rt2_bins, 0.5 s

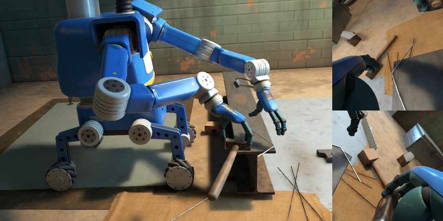R 456 -364 270, 2 -9 -100, 93 -36 5, 56, tips 14 13 124, 24 78 125, -2 90 126. L 579 -184 248, -13 7 -99, -52 84 13, 96, tips 15 36 106, 21 -130 107, 4 -130 108. Base. Camera 379 -1467 784, -12 94 -33, 99 10 -8

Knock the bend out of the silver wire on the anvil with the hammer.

0 144 169 105 143 150 129 145 128 128 128 128 128 128 128 128 128 127 130 93 130 144 130 0 128 128 128 128 128 128 128 128 128 128 128 128
